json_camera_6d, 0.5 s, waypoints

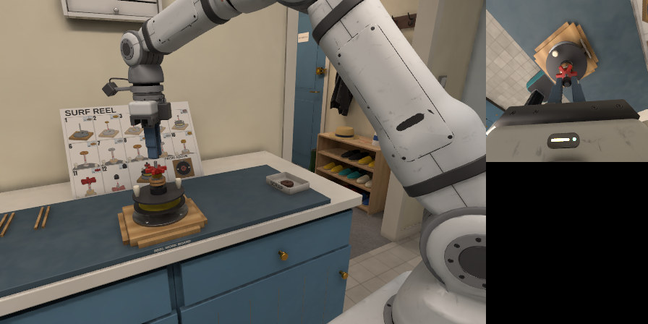R -208 -24 661, 2 95 32, 4 -32 95, 17. Camera 381, -1 -95 -31
{"arm": {"position": [-0.208, -0.024, 0.661], "rotation": [-0.999, 0.002, 0.048, 0.045, -0.317, 0.947], "gripper": 0.017}}

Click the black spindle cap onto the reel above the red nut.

{"arm": {"position": [-0.208, -0.019, 0.662], "rotation": [-0.999, -0.006, 0.045, 0.045, -0.319, 0.947], "gripper": 0.000}}
